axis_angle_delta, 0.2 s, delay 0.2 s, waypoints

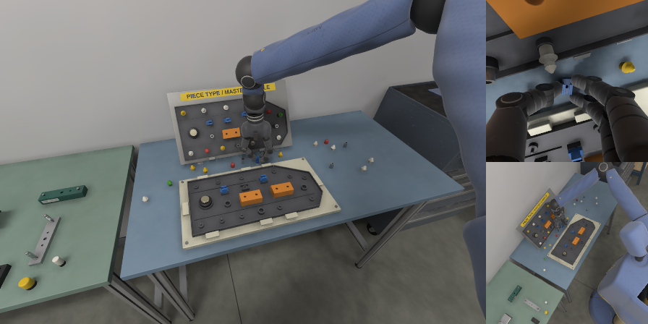R 792 -83 11, -1 -9 -100, -11 -99 9, 11, tips 0 -18 177, 15 15 179, -15 15 179. Head -2 43. Camera 140 -6 595, 73 -2 -69, -3 -100 0

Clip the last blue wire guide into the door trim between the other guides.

position: 0.0 0.0 0.1; gripper: 0.0; thumb: 0.0 1.9 -0.9; index: 0.0 -1.4 -0.6; middle: 0.0 -1.4 -0.6
